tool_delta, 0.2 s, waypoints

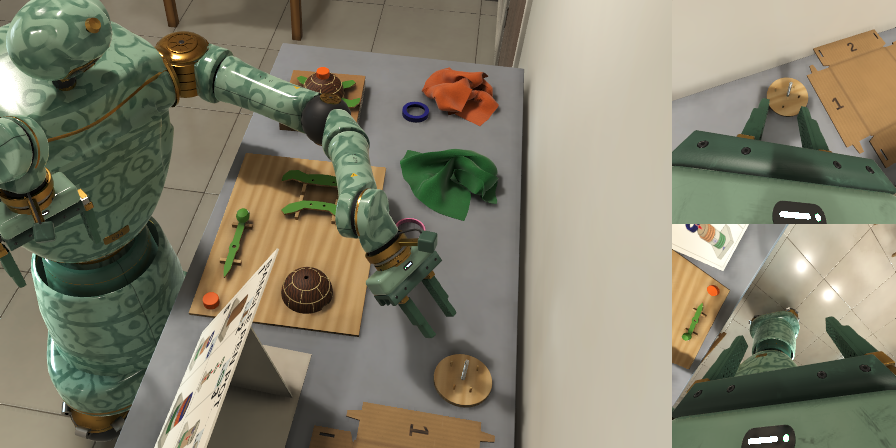R -409 812 677, 0 100 0, -74 0 -68, 110. L 156 946 656, 57 68 -46, -69 9 -72, 41. Base. Camera 1047, 0 74 67, 100 0 0

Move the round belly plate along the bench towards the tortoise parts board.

R500500500 L512504522500508490500 B500500500
